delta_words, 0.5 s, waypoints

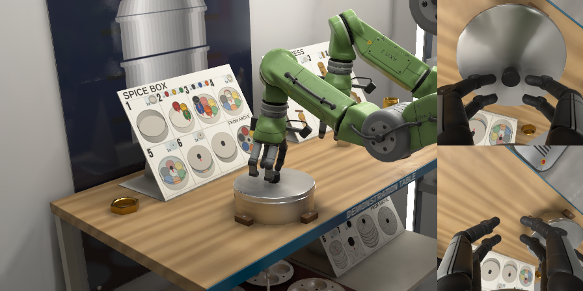R 254 418 1330, -14 99 3, -20 0 -98, 34, tips 18 -24 146, 18 25 146, -18 25 147, -18 -25 147. L 85 480 1213, -13 99 5, -36 1 -93, 43, tips 18 30 131, 18 -29 131, -18 -28 130, -18 29 130. Base. Camera 562, -2 31 95, 100 6 0

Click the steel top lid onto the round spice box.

R right 0 open 1t500499500i500500500m500500500r500501499 L left 8 up 43 near 16 open 1t500500500i500500500m500500500r500500499 B500500500
